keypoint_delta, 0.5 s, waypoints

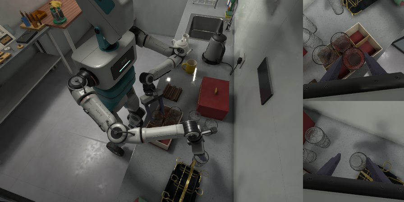R 263 855 293, 42 91 -2, -5 0 -100, 90. L 26 872 511, 23 90 -36, -83 -1 -55, 76. Base. Camera 1000, -1 81 58, 100 1 0

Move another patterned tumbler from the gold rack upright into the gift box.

R497499472493500507506500506 L500523501507500505492500495 B500500500
